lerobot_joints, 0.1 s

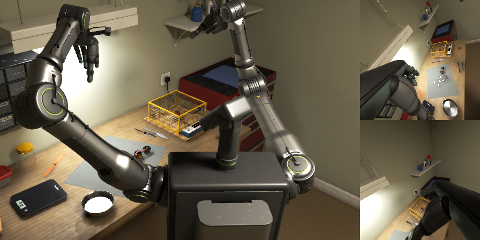R joints 106 12 75 23 -115 78, 699 38 1630, 33 64 -69, 91 -41 5, 114, tips 18 -13 147, 25 124 148, 5 125 149, -15 125 145, -33 123 122. L joints 29 146 96 142 -76 12, 386 449 1567, 0 0 -100, -100 0 0, 101, tips 18 13 147, 22 -124 148, 4 -88 142, -14 -100 144, -32 -110 128. Torso joints 778. Camera -845 220 2075, 86 -7 -50, -5 -100 4
{"right_j1.pos": 106.2, "right_j2.pos": 11.9, "right_j3.pos": 75.3, "right_j4.pos": 22.5, "right_j5.pos": -115.4, "right_j6.pos": 77.6, "right_grip.pos": 100, "right_thumb_x.pos": 17.8, "right_thumb_y.pos": -12.6, "right_thumb_z.pos": 147.0, "right_index_x.pos": 25.1, "right_index_y.pos": 124.1, "right_index_z.pos": 148.4, "right_middle_x.pos": 4.7, "right_middle_y.pos": 124.6, "right_middle_z.pos": 149.1, "right_ring_x.pos": -14.9, "right_ring_y.pos": 125.1, "right_ring_z.pos": 144.7, "right_little_x.pos": -33.4, "right_little_y.pos": 122.9, "right_little_z.pos": 122.4, "left_j1.pos": 29.0, "left_j2.pos": 145.8, "left_j3.pos": 95.8, "left_j4.pos": 141.7, "left_j5.pos": -76.3, "left_j6.pos": 12.0, "left_grip.pos": 88, "left_thumb_x.pos": 17.9, "left_thumb_y.pos": 12.7, "left_thumb_z.pos": 147.0, "left_index_x.pos": 22.0, "left_index_y.pos": -123.8, "left_index_z.pos": 148.3, "left_middle_x.pos": 4.5, "left_middle_y.pos": -87.8, "left_middle_z.pos": 142.1, "left_ring_x.pos": -14.0, "left_ring_y.pos": -100.2, "left_ring_z.pos": 144.3, "left_little_x.pos": -32.4, "left_little_y.pos": -109.9, "left_little_z.pos": 127.7, "t1.pos": 778.0}

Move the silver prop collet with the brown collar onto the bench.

{"right_j1.pos": 106.2, "right_j2.pos": 11.8, "right_j3.pos": 75.2, "right_j4.pos": 22.5, "right_j5.pos": -115.4, "right_j6.pos": 77.5, "right_grip.pos": 100, "right_thumb_x.pos": 17.7, "right_thumb_y.pos": -12.6, "right_thumb_z.pos": 147.0, "right_index_x.pos": 25.1, "right_index_y.pos": 124.1, "right_index_z.pos": 148.4, "right_middle_x.pos": 4.7, "right_middle_y.pos": 124.6, "right_middle_z.pos": 149.1, "right_ring_x.pos": -14.9, "right_ring_y.pos": 125.1, "right_ring_z.pos": 144.7, "right_little_x.pos": -33.4, "right_little_y.pos": 122.9, "right_little_z.pos": 122.4, "left_j1.pos": 29.0, "left_j2.pos": 145.8, "left_j3.pos": 95.7, "left_j4.pos": 141.7, "left_j5.pos": -76.4, "left_j6.pos": 11.9, "left_grip.pos": 72, "left_thumb_x.pos": 17.9, "left_thumb_y.pos": 12.6, "left_thumb_z.pos": 147.0, "left_index_x.pos": 18.5, "left_index_y.pos": -124.1, "left_index_z.pos": 148.4, "left_middle_x.pos": 7.7, "left_middle_y.pos": -51.7, "left_middle_z.pos": 90.0, "left_ring_x.pos": -12.2, "left_ring_y.pos": -47.0, "left_ring_z.pos": 85.3, "left_little_x.pos": -24.4, "left_little_y.pos": -45.1, "left_little_z.pos": 85.4, "t1.pos": 778.0}
